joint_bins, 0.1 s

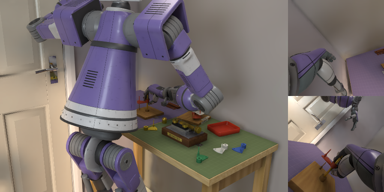R joints 44 24 -64 85 -62 22 87, 413 117 871, 25 60 -76, 9 76 64, 9, tips 15 32 125, 24 59 125, 6 52 125, -10 41 60. L joints 35 79 6 114 75 -85 23, 423 399 1178, 0 0 -100, -100 0 0, 96, tips 15 12 123, 21 -106 124, 4 -106 125, -13 -107 122. Torso joints 507. Base. Camera -917 -731 1420, 79 52 -32, 55 -83 1

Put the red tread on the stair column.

126 126 130 124 130 130 123 0 128 128 128 128 128 128 128 128 128 128 128 128 128 128 128 128 128 128 128 255 128 128 128 128 128 128 128 128 128 128 128 128 128 128 128 128
